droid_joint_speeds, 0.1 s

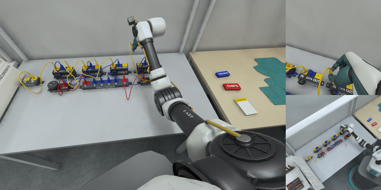R joints 50 15 81 16 -80 32, 683 -317 990, 24 36 -90, 90 -44 6, 0, tips 15 36 124, 16 57 125, 7 45 63, -10 43 56, -22 42 51. Torso joints 310. Base. Head -29 50. Camera 90 -41 1402, 52 -31 -80, -48 -88 3

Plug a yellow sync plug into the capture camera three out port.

[0.12, -0.23, -0.78, 0.01, 0.76, 0.12, 1.00, 0.000, 0.000, 0.000, 0.000, 0.000, 0.000, 0.000, 0.000, 0.000, 0.000, 0.000, 0.000, 0.000, 0.000, 0.000, 0.000, 0.000, 0.000, 0.00, 0.00, 0.00]
